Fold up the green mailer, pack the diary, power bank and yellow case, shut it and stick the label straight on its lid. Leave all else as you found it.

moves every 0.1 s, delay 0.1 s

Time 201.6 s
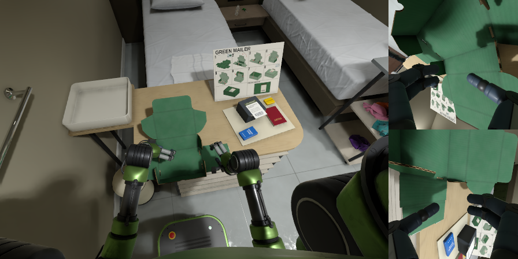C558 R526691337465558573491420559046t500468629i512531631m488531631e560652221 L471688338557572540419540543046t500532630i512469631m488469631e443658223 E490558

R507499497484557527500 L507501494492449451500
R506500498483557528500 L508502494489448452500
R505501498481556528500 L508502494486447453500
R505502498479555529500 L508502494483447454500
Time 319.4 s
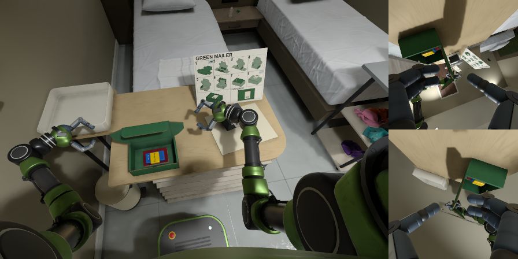C558 R504672371412547500522541412046t500468629i512531631m488531631e554658269 L392672350582547533488458590046t500533630i512469630m488469631e415651260 E490558

hold
R487502511 L511502516
R473504522501500500500 L520504532
R462505526 L528505539
R461505521 L530504535501500501500
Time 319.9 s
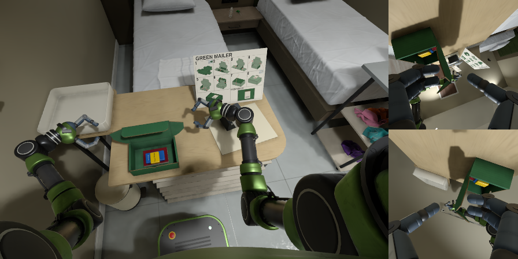C558 R497673377412547500522542412046t500468629i512531631m488531631e553657275 L397673358582547532488459590046t500533630i512469630m488469631e416650264 E490558

R467503510 L529502522
R474500499 L526500509
R485498488503501501500 L519498494503500500500
R494498481504500501500 L514498484504500500500
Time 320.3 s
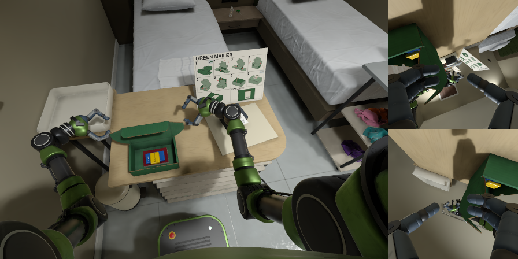C558 R487674378412547501522543412046t500468629i512531631m488531631e551656276 L406674363582548533489457590046t500533630i512469630m488469631e420651263 E490558

R500500477504500501500 L510499479504500500500
R501500476503500501500 L510500478503500500500
R498502476 L512502479
R496503476 L515503480
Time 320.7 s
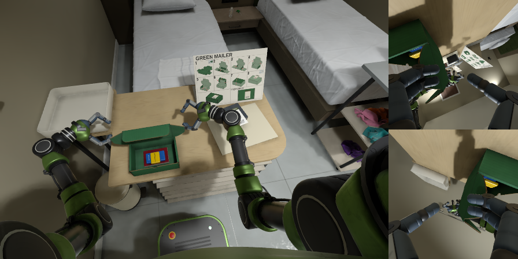C558 R487674371412547503522546414046t500468629i512531631m488531630e552658269 L409674356582547534489454588046t500533630i512469630m488469630e424654258 E490558

R493504476498501500500 L517503481499499500500m500500501
R490504477m500499501 L519504483498499499500
R487505479497501500500 L520505485497499499500
R486505481497499499500 L521505488497500499500
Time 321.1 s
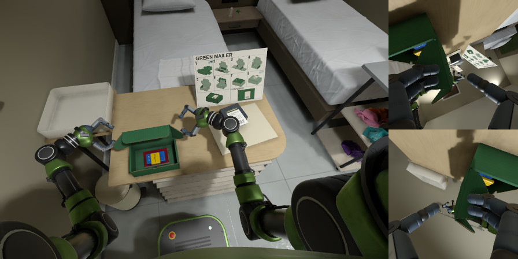C558 R485675364412547502522545413046t500468629i512531631m488531631e552658262 L414675351582547534489455589047t500533630i512469630m488468631e429656253 E490558

R483504484496495497500 L522505491495505501500
R482504487494489494500 L523504495493511503500
R480503490493484492500 L523504499491516505500
R480504493493482491500 L523504501490518506500
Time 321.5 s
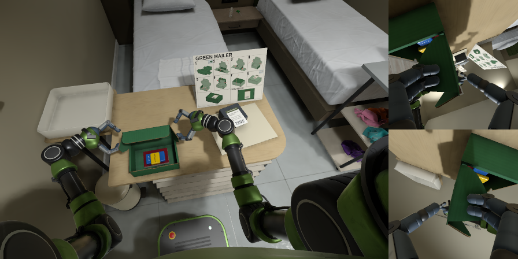C558 R479677359415551490533538413046t500468629i512531631m488530631e551658266 L421677349583551522499462592046t500533630i512469630m488469630e430656254 E490558

R481504493495482492500 L521504500492518506500
R485505491499484494500m500501501 L519504497497516506500
R492506485508489497500 L514506490506511506500
R498509480516495500500 L510509482515505506500m500499501
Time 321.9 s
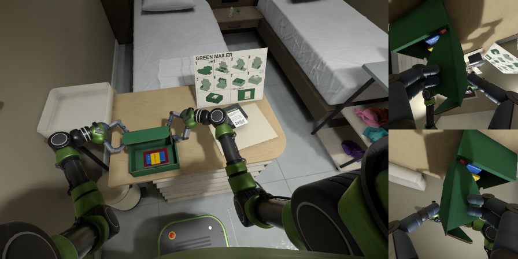C558 R474679356422557474551533421046t500468629i512531631m488530630e549657273 L427679347582558504519467592046t500533630i512469630m488470630e429654258 E490558

R502511476521498503500 L507511477521501505500
R504514475523500505500m500501501 L506513476524500505500
R505515478524500505500m500501500 L505515479524500504500
R504518481524501505500m500501500 L505517482524500504500m500499500
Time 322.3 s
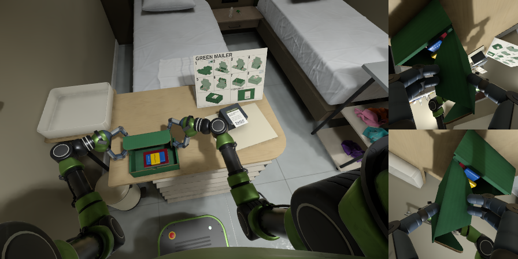C558 R474683349421560487551554433047t500467629i512531631m488531631e552658262 L429683341578560517523446581047t500533630i512469630m488469631e435657249 E490558

R503517485524501505500 L504517485524500504500
R502516488523501505500 L503516487523500504500t500499499
R502511491516500503500 L502511491516500503500t500498499
R501506495509500502500t500501500
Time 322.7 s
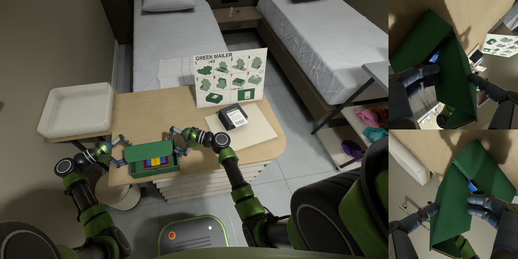C558 R475688345418557503548571449047t500467629i512531631m488532631e554659252 L429688337576557533526428565048t500533630i512469630m488468631e439658243 E490558

Lm500501500
hold
Rt500502500m500499500
hold
R501500499501499499500 L500500499500502503500t500497500
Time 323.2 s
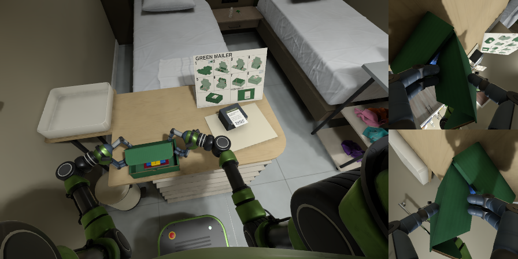C558 R475689345417556504547573451047t500467630i512531631m488532631e554659252 L429689336575556534526427563047t500533629i512469630m488468631e439658242 E490558

R502502499503497496500 L499501498501505508500m500502500
R503503498504496494500 L498502498501508513500
R504504498505495493500m500498500 L498503498501510515500
R505504498505494493500 L497503498501511516500
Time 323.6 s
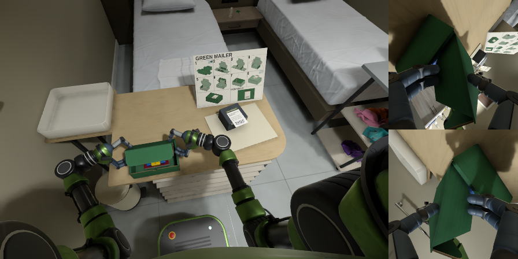C558 R476689345420560503552572455047t500468630i512531631m488532631e554659253 L429689336572563530537430561046t500532630i512469630m488468631e438658244 E490558

R505504498505494492500 L498503497500512516500
R505504498505494492500 L497503497500512517500
R505504498505494492500 L497502497500512517500
R508496499504496496500m500501500 L498502497501509514500m500499500
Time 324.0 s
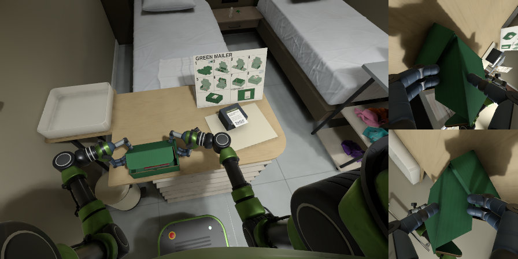C558 R477691344425566502561570463046t500468630i512531631m488530631e554659254 L427691335562576521557438554045t500532630i512469630m488470631e437658247 E490558

R514483500501501502500m500501500 L499501498
R513473494505498501500
R506469482516488491500t500499500 L500501499500501501500
R496470470528476480500
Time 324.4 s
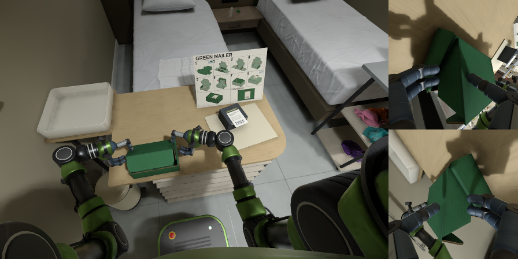C558 R481686343426567503563571468045t500469630i512531631m488531631e554659252 L427691335556581518566444550046t500532630i512469630m488469631e436658247 E490558

R489472464536468472500 Lt500498499
R485474463539464469500
R483476464541462469500
R481478466542460470500 L501500499
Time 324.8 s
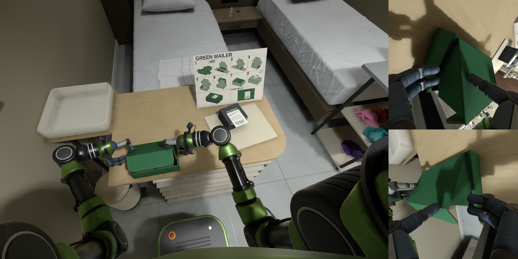C558 R478678332448585512585549520046t500468630i512531631m488531631e555659252 L427691335556581518566444549047t500533629i512469630m488469631e436658248 E490558

R480480468542459471500
R478482471541458472500
R476484474540458472500
R474486477540457472500
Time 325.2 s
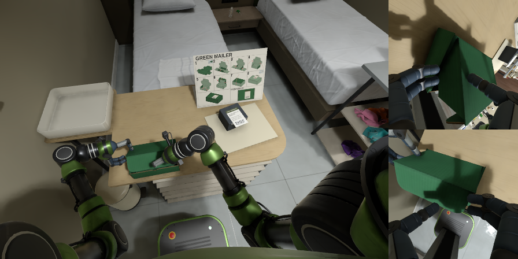C558 R471671323467588536571497571046t500468630i512531631m488531631e552659256 L427691335556581518566444549046t500533629i512469630m488469631e436658247 E490558

R472489480540457472500
R469491484540458472500 Lt500497500
R465494489540459473500
R462498495537462474500
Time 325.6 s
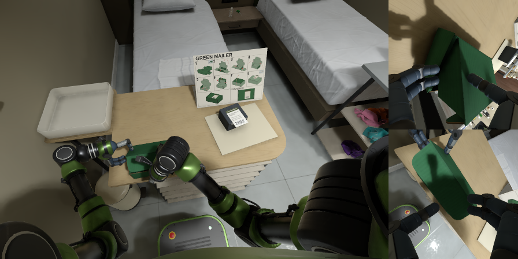C558 R462668317471574560521444580046t500468630i512531631m488531631e545658259 L427691335556581518566444549046t500532629i512469630m488469631e436658247 E490558

R461503502531468475500
R462508509522477480500
R465513516
R473512516505495495500
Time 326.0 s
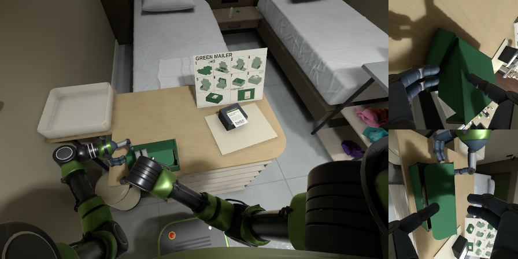C558 R448669319466561572478420556046t500468630i512531631m488531631e536657262 L427691335556581518566444549046t500532629i512469630m488469631e436658248 E490558

R484508511
hold
hold
hold
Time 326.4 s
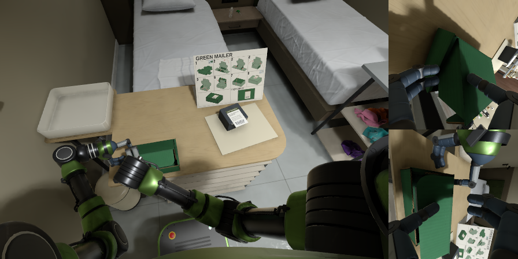C558 R443672323465560572474420554046t500468630i512531631m488531631e533656263 L427691335556581518566444549046t500532629i512469630m488469631e437658247 E490558

Lt500498500
hold
hold
R502499499
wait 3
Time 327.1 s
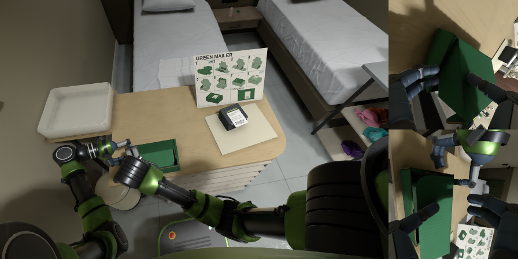C558 R443672323465560572475420554046t500468630i512531631m488531631e533656263 L427691335556581518566444549046t500532630i512469630m488469631e436658247 E490558

R501503501 L501500498499500500500
R501507502 L501500499
R501510503 L501501503t500499500
R501511502 L500504510499500500500
R501508501501499500500 L497512523494498497500
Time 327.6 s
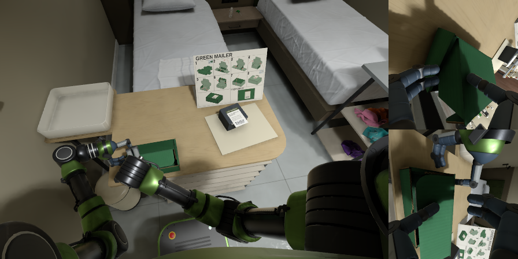C558 R443674324465560572475420554046t500468629i512531631m488531631e533656263 L427691335556581517566444550045t500532630i512469630m488469631e436657249 E490558

R501505500 L494520535490497494500
R501503500 L493529540490497494500t500501500
R501504501 L493535537
R501504501501500501500 L497537521
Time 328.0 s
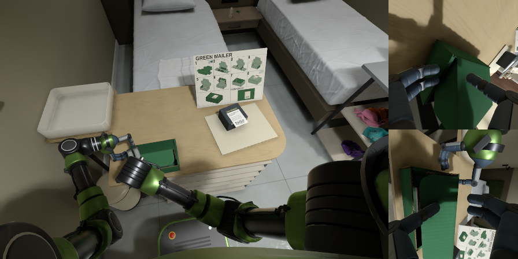C558 R443676324465559573474419553046t500469629i512531631m488531631e534656263 L425699346561579510561445557045t500531630i512469630m488469631e428654261 E490558

R501504501502500501500 L499534506
R501506502503500502500t500498501 L502524496
R501509503505500502500 L502513494
R500512505506500503500
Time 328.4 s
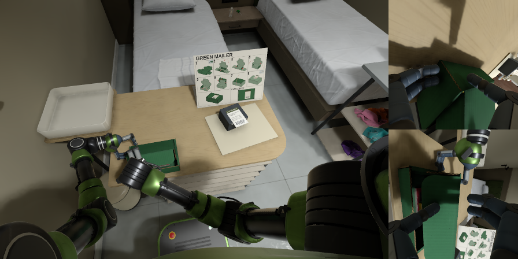C558 R443677325464557574475418551046t500468629i512531631m488531631e536657262 L424709349561579510561446558046t500532630i512469630m488469631e426653264 E490558

R500514506507500503500
R500517505507500504500
R501519502506500504500 L501500500
R502520498505500503500
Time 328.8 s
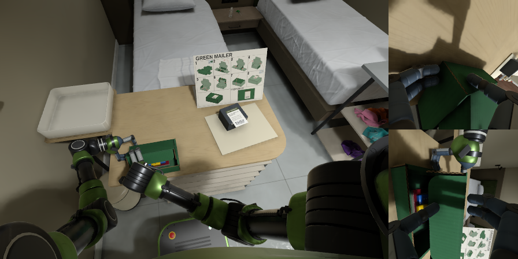C558 R442682327462550578478414545047t500468630i512532631m488531631e539657261 L424710349561579510561446558046t500532630i512469630m488469631e427653264 E490558

R502520495
R503520493
R503517493t500499500i500498499 L501497500
R502512494i500497499 L500487503
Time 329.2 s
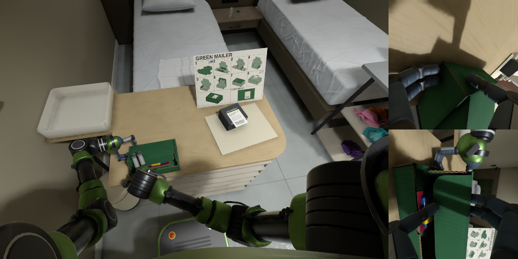C558 R443689325462547580480412542048t500467630i512533631m488531631e541658259 L424710349560579510561446558046t500532630i512469630m488469631e426653264 E490558

L500476505
L502468495
Rt500501500i500496500 L505466481501500501500
L507472468506501503500
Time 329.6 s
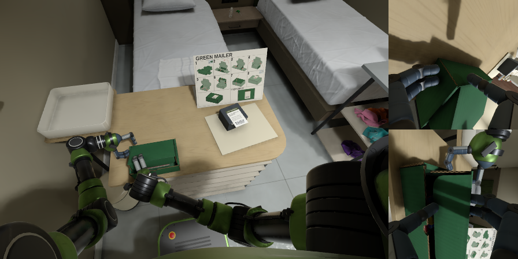C558 R443691324462547579480412542048t500467630i512533631m488531631e542658259 L424703349560579510561446558046t500532630i512469630m488469631e428654261 E490558

L508478463513501505500
Rt500501500 L508484461518502506500
Ri500496499 L508488462519502506500
Rt500502500i500495499 L506497471517502505500
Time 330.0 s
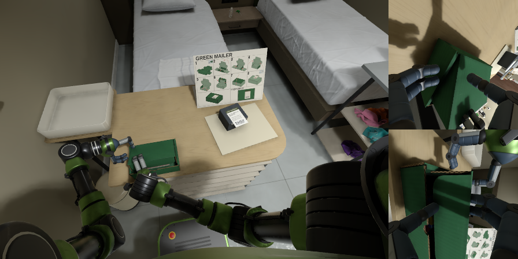C558 R443691324462547579480412542048t500467630i512532631m488531631e542658259 L426696338556580521565442549046t500532630i512469630m488469631e437658246 E490558

L505507481514502504500
R502499496 L503512490512501503500
R503496492 L503514493511501502500
R509488484i500501500 L503514494511500502500
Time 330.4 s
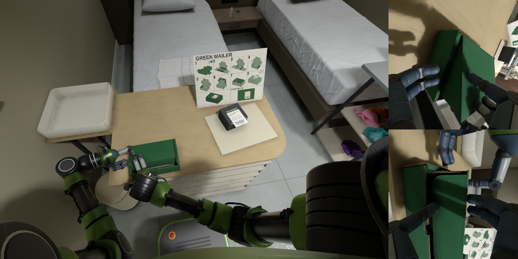C558 R443691324462547579480412543045t500468630i512528630m488531631e542658259 L427697332552578534568437538047t500533630i512469630m488469631e442659240 E490558

R517479478i500503501 L503515495511500502500
R533469479 L503515496510500503500t500498499
R548463484 L502514497509500503500t500497499
R560462495t500499500i500501500 L502513498507500502500
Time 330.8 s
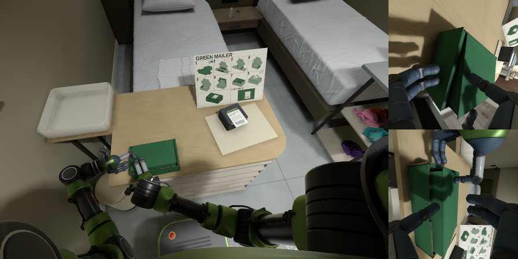C558 R450684317461547579480412542045t500468630i512530631m488531631e551659256 L428702331551574544570435530048t500534630i512469630m488469631e444659237 E490558

R563467504 L501511499505500501500
R555476508 L501509499503500501500t500497500
R542484507 Lt500497500
R525491504 L500504499
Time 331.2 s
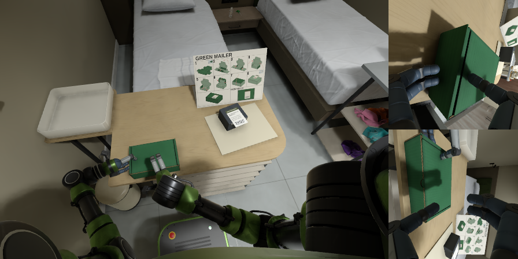C558 R469674318461547579480412543046t500468630i512531631m488531631e564658251 L427705331550572548570434526047t500533629i512469630m488469631e444659237 E490558

Lt500497500
hold
hold
hold
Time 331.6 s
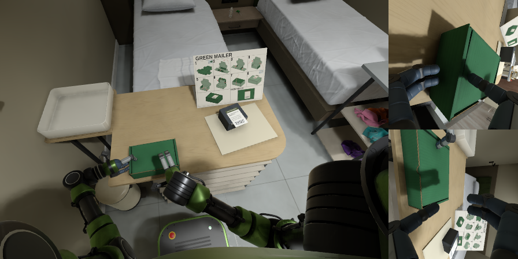C558 R473672319462547579480412542046t500468630i512531631m488531631e566658250 L427705331550572549571434525047t500533630i512469630m488469631e444659237 E490558

Lt500496499
R500500499
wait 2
R500500500t500498502i500502502m500502502 Lt500495499
Rt500489510i500511510m500511510
Rt500473516i500526516m500526516
R500500499t500464514i500532514m500532514
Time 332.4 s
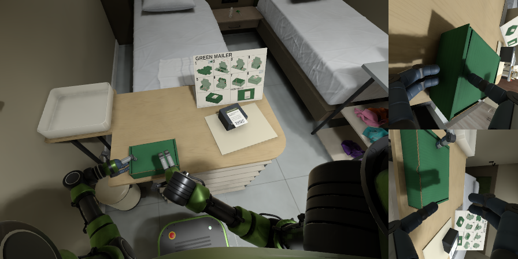C558 R473672319462547579480412542068t500457639i512542640m488542640e566658250 L427705331550572549571434525047t500533630i512469630m488469631e444659237 E490558

Rt500469507i500528507m500527507
Rm500515502
Rt500492499i500510499m500510499
Lt500495499
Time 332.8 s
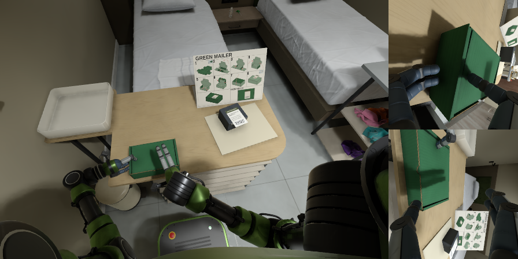C558 R473672319462547579480412542126t500426646i512570647m488570647e566658250 L427705331550572549571434525047t500533630i512469630m488469631e444659237 E490558

hold
R513501506499500499500t500508500i500491500m500491500
R535505519498499498500t500512500i500488500m500488500 Lt500494498
R557509531497499497500t500511500i500488500m500488500
